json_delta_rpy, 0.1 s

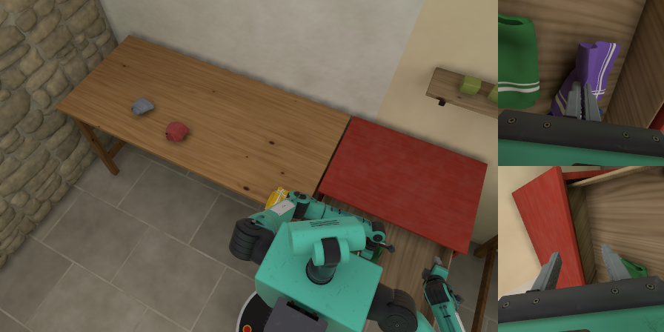R 419 -408 887, 76 1 -65, -65 -1 -76, 60. L 364 -163 697, -46 -1 -89, -89 0 46, 3. Base. Camera -278 10 2385, 44 27 -85, 47 -88 -4

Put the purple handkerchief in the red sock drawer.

{"left": {"position": {"x": 4.5, "y": -0.4, "z": -6.2}, "rotation": {"roll": 0.0, "pitch": 1.0, "yaw": 0.0}, "grip": 0.00}}
